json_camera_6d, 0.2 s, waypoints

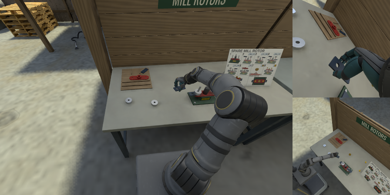R 221 -65 781, -1 66 75, -38 -69 61, 29, tips 12 18 104, 17 59 105, 3 60 105. Base. Head -6 49. Camera 670, 0 -66 -75
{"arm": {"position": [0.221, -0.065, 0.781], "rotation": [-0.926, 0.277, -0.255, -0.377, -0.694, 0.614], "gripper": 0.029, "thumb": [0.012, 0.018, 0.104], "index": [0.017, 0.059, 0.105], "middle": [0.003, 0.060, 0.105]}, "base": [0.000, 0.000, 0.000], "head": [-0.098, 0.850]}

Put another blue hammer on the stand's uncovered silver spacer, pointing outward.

{"arm": {"position": [0.295, -0.082, 0.772], "rotation": [-0.974, 0.165, -0.156, -0.227, -0.730, 0.645], "gripper": 0.015, "thumb": [0.015, 0.049, 0.093], "index": [0.017, 0.038, 0.098], "middle": [0.003, 0.050, 0.102]}, "base": [0.000, 0.000, 0.000], "head": [-0.101, 0.849]}
